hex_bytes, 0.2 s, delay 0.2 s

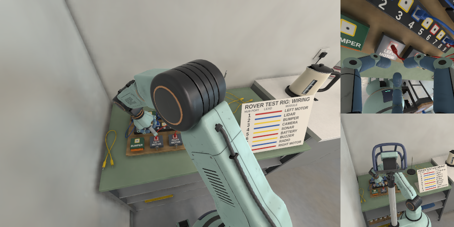R -94 573 409, 32 94 7, 94 -33 12, 27, tips 0 -22 133, 19 11 133, -19 11 133. Base. Camera 1554, 0 73 68, 100 0 0

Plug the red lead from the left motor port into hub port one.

82274A6D7800800800CF4800800800800800800800800800800800800
